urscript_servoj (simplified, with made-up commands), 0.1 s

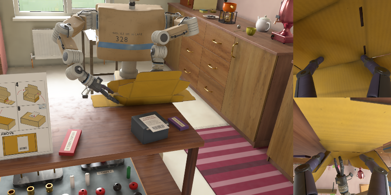R joints 94 26 -115 54 -34 60 -45, 504 -141 831, -12 78 -62, -99 -16 0, 93, tips 0 -55 146, 0 54 146. L joints 104 4 -106 78 -69 -3 64, 500 74 818, 30 -6 -95, 20 98 -1, 98, tips 0 58 146, 0 -57 146. Torso joints 391. Base. Camera 1841 -256 1497, -88 19 -44, 18 98 6
right: servoj([1.6384, 0.4570, -2.0105, 0.9451, -0.6003, 1.0425, -0.7892])
right: rq_move(67)
right: set_thumb([0.000, -0.055, 0.146])
right: set_index([0.000, 0.054, 0.146])
left: servoj([1.8098, 0.0645, -1.8502, 1.3643, -1.2013, -0.0451, 1.1170])
left: rq_move(56)
left: set_thumb([0.000, 0.058, 0.146])
left: set_index([0.000, -0.057, 0.146])
set_torso([0.391])
set_base([0.000, 0.000, 0.0000])

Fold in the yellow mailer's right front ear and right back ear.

right: servoj([1.6286, 0.4433, -1.9746, 0.9829, -0.6036, 0.9879, -0.7649])
right: rq_move(68)
right: set_thumb([0.000, -0.054, 0.147])
left: servoj([1.7928, 0.0664, -1.8579, 1.3593, -1.1905, -0.0496, 1.1152])
left: rq_move(57)
left: set_thumb([0.000, 0.058, 0.147])
left: set_index([0.000, -0.057, 0.147])
set_base([0.000, 0.000, 0.0003])
